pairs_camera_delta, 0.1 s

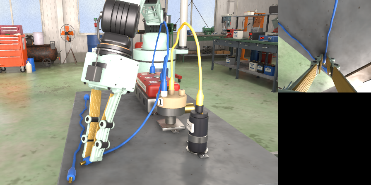R -114 145 648, -20 98 0, 76 16 -63, 15. Camera 331, -1 -97 -25

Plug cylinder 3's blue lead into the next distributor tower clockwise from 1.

position x=+0 y=-4 z=-1 grip=-15
